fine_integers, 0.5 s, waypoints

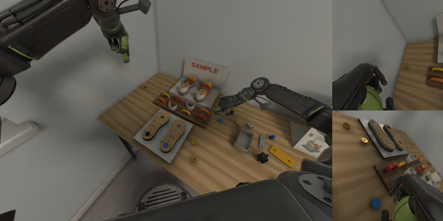R 426 -408 37, 0 0 -100, 25 97 0, 21, tips 17 21 106, 17 72 108, 7 44 74, -10 40 66, -21 39 60. L 572 46 331, 0 0 -100, -100 0 0, 16, tips 17 -25 106, 17 -69 107, 6 -44 74, -10 -40 66, -21 -39 59. Base. Head -11 49. Camera 99 -18 534, 65 -13 -75, -20 -98 0
42606,-40807,3706,-4021,-31144,-22,2148,1671,2148,10630,1666,7233,10773,655,4359,7391,-995,4039,6574,-2133,3899,5975,57162,4589,33128,-22163,22231,70,1586,1722,-2537,10604,1704,-6895,10723,618,-4352,7438,-979,-4042,6606,-2141,-3883,5950,0,0,0,-1983,8505

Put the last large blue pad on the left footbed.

41521,-40622,-45,-4013,-31119,-15,2178,1631,2101,10707,1647,7209,10763,654,4361,7402,-998,4043,6590,-2105,3901,5975,57158,4579,33120,-22163,22232,66,1605,1650,-2510,10603,1661,-6890,10711,648,-4350,7477,-981,-4045,6621,-2119,-3884,5951,3,12,4,-1976,8505
